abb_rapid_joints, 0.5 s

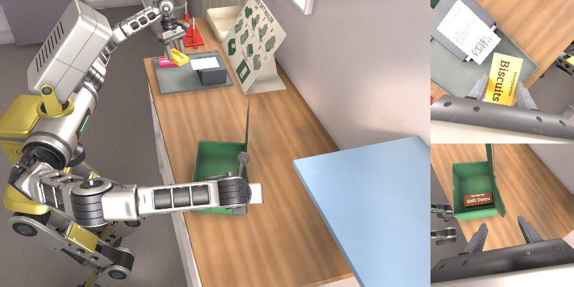R joints 119 32 -125 51 -26 75 -86, 602 -202 1002, 17 59 -79, 98 0 21, 65. L joints 128 103 -101 86 -89 109 -56, 291 586 920, 17 -15 -97, -67 -74 0, 54. Torso joints 280. Base. Camera 567 -842 1817, -5 71 -70, 100 9 2
T_ROB_R: MoveAbsJ [119.0,32.3,-125.3,51.5,-25.6,74.7,-86.3], vmax, fine, tool0;
T_ROB_R: g_MoveTo 65.4;
T_ROB_L: MoveAbsJ [128.0,102.9,-100.6,86.4,-88.7,108.8,-56.1], vmax, fine, tool0;
T_ROB_L: g_MoveTo 53.6;
Set_torso [280.2];
Set_base [0.0,0.0,0.0];

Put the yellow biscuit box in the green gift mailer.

T_ROB_L: MoveAbsJ [126.9,95.0,-106.6,107.5,-83.0,97.6,-16.1], vmax, fine, tool0;
T_ROB_L: g_MoveTo 51.3;
